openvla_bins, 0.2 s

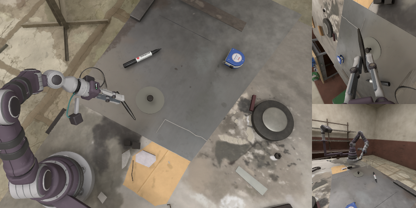R -113 -15 698, 68 23 69, -72 38 58, 9. Camera 801, 4 -29 -95

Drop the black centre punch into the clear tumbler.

116 114 118 188 132 157 0
